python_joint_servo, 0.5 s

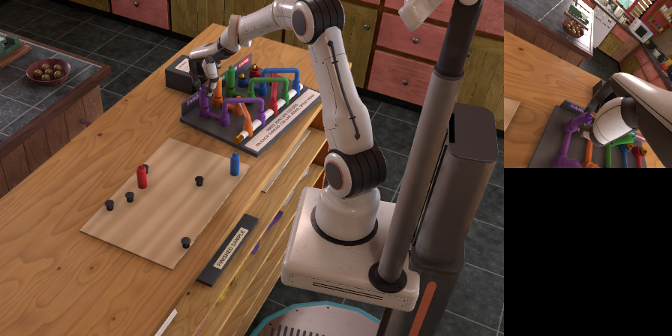R joints 47 31 94 24 24 -49, 575 -474 118, 0 -1 -100, 87 -50 0, 8, tips 22 46 176, 22 87 178, 9 62 101, -14 57 90, -30 56 81. Torso joints 575. Base. Camera 84 1125 1234, 15 -74 -65, -97 -23 5
arm.servo_j([0.828, 0.547, 1.645, 0.413, 0.423, -0.852])
arm.gripper.move(0.008)
arm.move_thumb(0.022, 0.046, 0.176)
arm.move_index(0.022, 0.087, 0.178)
arm.move_middle(0.009, 0.062, 0.101)
arm.move_ring(-0.014, 0.057, 0.090)
arm.move_little(-0.030, 0.056, 0.081)
torso.move(0.575)
base.move(0.000, 0.000, 0.000)

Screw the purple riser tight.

arm.servo_j([0.781, 0.526, 1.682, 0.018, 0.326, -0.222])
arm.gripper.move(0.000)
arm.move_thumb(0.026, 0.089, 0.157)
arm.move_index(0.030, 0.044, 0.157)
arm.move_middle(0.009, 0.062, 0.093)
arm.move_ring(-0.014, 0.058, 0.082)
arm.move_little(-0.030, 0.058, 0.075)
